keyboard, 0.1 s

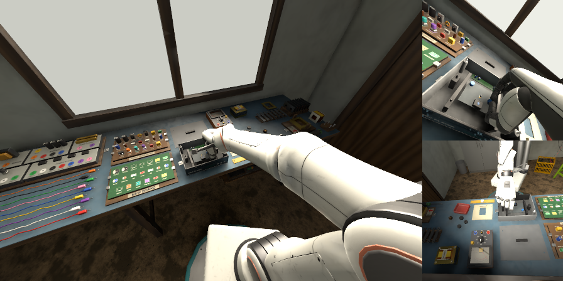R -10 580 481, -2 100 8, -28 -8 96, 0, tips 25 54 152, 27 80 158, 9 64 89, -14 61 80, -31 59 73. Base. Head 4 45. Camera 607, 0 71 70, 100 0 0

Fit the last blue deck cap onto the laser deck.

> f1
